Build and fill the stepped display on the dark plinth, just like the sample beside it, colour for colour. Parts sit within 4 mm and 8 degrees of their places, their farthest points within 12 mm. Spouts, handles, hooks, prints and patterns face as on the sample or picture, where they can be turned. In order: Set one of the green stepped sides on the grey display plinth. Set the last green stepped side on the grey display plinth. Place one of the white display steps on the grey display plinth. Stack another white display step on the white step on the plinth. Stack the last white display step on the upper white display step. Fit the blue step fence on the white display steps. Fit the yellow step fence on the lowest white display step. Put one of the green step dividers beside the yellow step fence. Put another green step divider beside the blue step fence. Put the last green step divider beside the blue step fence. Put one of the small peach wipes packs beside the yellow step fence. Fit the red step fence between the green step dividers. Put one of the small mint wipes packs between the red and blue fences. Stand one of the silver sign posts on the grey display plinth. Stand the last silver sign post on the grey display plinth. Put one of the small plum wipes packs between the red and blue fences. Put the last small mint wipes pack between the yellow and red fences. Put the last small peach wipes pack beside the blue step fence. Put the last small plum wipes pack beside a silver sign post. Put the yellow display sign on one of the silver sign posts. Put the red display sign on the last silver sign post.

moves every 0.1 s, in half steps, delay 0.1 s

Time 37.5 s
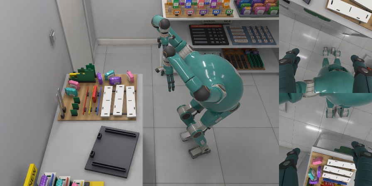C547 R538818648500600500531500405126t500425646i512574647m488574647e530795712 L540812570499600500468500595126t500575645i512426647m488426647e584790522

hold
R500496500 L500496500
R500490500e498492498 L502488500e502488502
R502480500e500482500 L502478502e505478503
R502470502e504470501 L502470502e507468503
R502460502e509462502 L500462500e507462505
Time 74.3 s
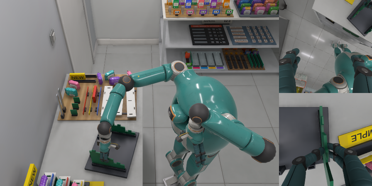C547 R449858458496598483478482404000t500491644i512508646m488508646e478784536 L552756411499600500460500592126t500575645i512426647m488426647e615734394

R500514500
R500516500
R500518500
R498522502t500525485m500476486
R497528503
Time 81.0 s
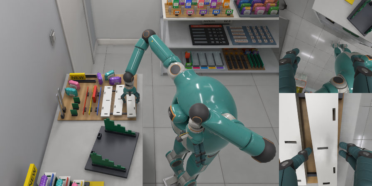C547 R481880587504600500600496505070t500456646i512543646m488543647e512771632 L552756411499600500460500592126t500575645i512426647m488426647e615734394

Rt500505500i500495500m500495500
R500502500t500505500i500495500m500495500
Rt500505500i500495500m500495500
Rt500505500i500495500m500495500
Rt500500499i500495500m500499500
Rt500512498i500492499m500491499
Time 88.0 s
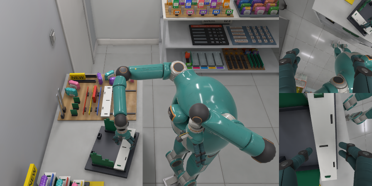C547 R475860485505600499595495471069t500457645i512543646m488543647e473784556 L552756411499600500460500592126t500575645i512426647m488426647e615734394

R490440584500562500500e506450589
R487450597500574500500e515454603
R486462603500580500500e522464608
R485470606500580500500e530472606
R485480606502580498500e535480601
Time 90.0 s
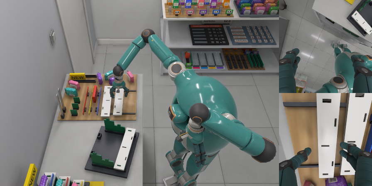C547 R461870592497600499400497499073t500455645i512545646m488544647e511770631 L552756411499600500460500592126t500575645i512426647m488426647e615734394

R499512506
hold
hold
R498506500
R496514501
R498522500
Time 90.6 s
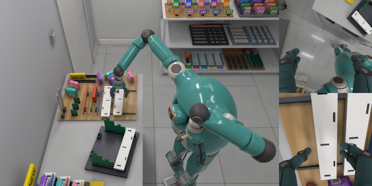C547 R461873594497600500400497503073t500455645i512545646m488544647e511771631 L552756411499600500460500592126t500575645i512426647m488426647e615734394

R498526502
R500526502
R502522500
R502516500e490502494
R500510500t500505500i500496500m500496500e490498492
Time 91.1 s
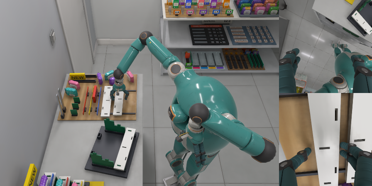C547 R461880594497600500400497503073t500455645i512545646m488544647e508773630 L552756411499600500460500592126t500575645i512426647m488426647e615734394

R500504500i500495500m500495500e495498495
Rt500505500i500495500m500495500e500502500
Rt500505500i500495500m500495500
Rt500505500i500495500m500495500
Rt500505500i500495500m500495500
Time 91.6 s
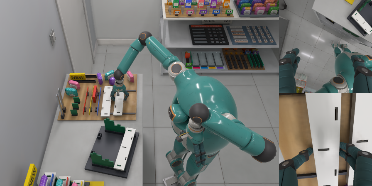C547 R461881594497600500400497503063t500460645i512540646m488540647e507773629 L552756411499600500460500592126t500575645i512426647m488426647e615734394

Rt500500501i500495500m500495500
Rt500506499
Rt500520496i500487498m500487498
Rt500532490i500478495m500478495
R500498500t500533489i500475494m500475494
R500490500t500534489i500473493m500473493
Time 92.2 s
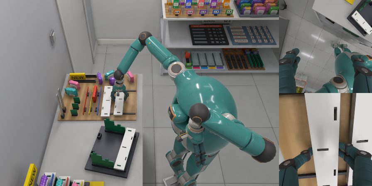C547 R461881594497600500400497503055t500464645i512536647m488536647e507773629 L552756411499600500460500592126t500575645i512426647m488426647e615734394

R500476498t500533489
R500458492502494500500
R502442481502484500500
R501434457500466500500
R500434434500448498500
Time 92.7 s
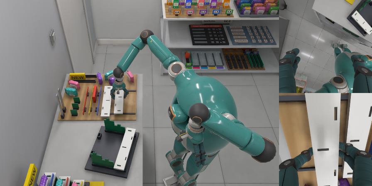C547 R461872592497600500400497497055t500465645i512536647m488536647e510770630 L552756411499600500460500592126t500575645i512426647m488426647e615734394

R497436415500434498500
R496438400500424500500
R499440396500418500500
R499440396500418500500
R497440396500420500500e450488450
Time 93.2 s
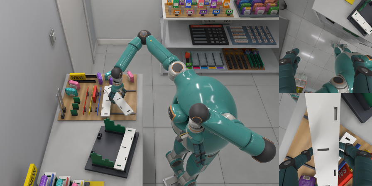C547 R460855569497600498422497438055t500465645i512536647m488536647e504769625 L552756411499600500460500592126t500575645i512426647m488426647e615734394

R497440396500420500500
R497446396500418500500
R497456396500418498500
R497468396500418500500
R497480396500418500500
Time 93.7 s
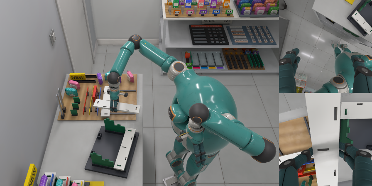C547 R459840540500600497489497401055t500465645i512536647m488536647e489767609 L552756411499600500460500592126t500575645i512426647m488426647e615734394

R497490396500418500500e456504412
R499496396500418500500e461504408
R499498396498420500500e467510407
R498500398498420500500e472514404
R496502400500420500500e480514402
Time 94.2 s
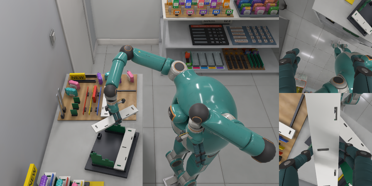C547 R459837511502600497562496422055t500465645i512536647m488536647e477769584 L552756411499600500460500592126t500575645i512426647m488426647e615734394

R497508404500424500500e487518405
R499518422498438500500
R500532445498456500500
R500550471500476500500
R498556490500490502500
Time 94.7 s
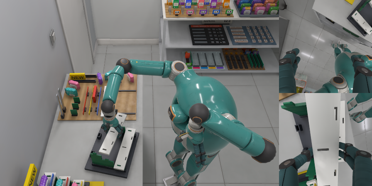C547 R458842488504600499596496473055t500465645i512536647m488536647e474775561 L552756411499600500460500592126t500575645i512426647m488426647e615734394

R498548498
R500534500
R500516500
R500504500
hold
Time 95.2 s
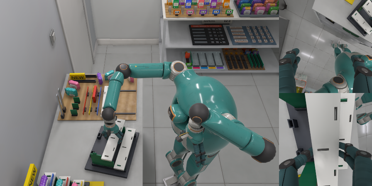C547 R458853487504600499597496477055t500465645i512536647m488536647e473781558 L552756411499600500460500592126t500575645i512426647m488426647e615734394

hold
R500504498500500498500
R498508498
R498510498500498498500
R498514498
R500516500
